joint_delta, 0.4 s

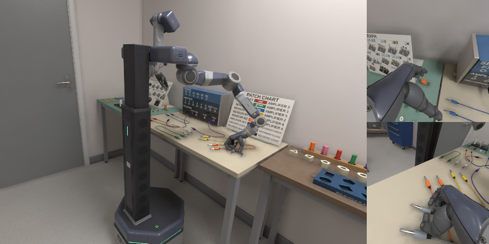R joints 22 82 133 61 -132 -85 -172, 252 -458 1, -38 -15 -92, -36 93 0, 10, tips 18 30 106, 18 65 107, 7 44 74, -10 40 66, -21 39 59. L joints 79 52 -38 103 55 -105 35, 423 433 252, 10 -42 -90, -81 -57 18, 96, tips 15 12 123, 21 -106 124, 4 -106 125, -13 -107 122, -28 -104 102. Torso joints 615. Base. Camera -670 -1013 496, 65 70 -30, 74 -67 6

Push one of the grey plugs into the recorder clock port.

R503489500493505505500490t502518491i503483491m500500497r500500497l501500497 B500500500
